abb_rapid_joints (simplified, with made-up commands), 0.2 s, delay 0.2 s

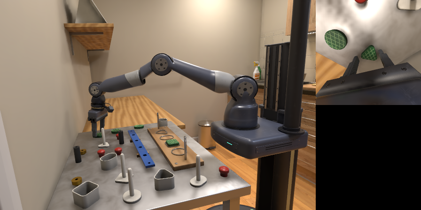R joints 23 75 27 -1 71 7, 698 -275 24, 10 -6 -99, 50 87 0, 61. Torso joints 529. Base. Camera 644 725 342, -26 -95 -20, -96 27 -6
MoveAbsJ [23.1,75.3,26.6,-1.0,71.2,6.9], v10, fine, tool0;
g_MoveTo 60.9;
Set_torso [529.2];
Set_base [0.0,0.0,0.0];

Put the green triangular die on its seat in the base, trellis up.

MoveAbsJ [23.0,75.7,26.8,-1.0,70.6,6.9], v10, fine, tool0;
Set_base [-0.1,0.2,0.0];
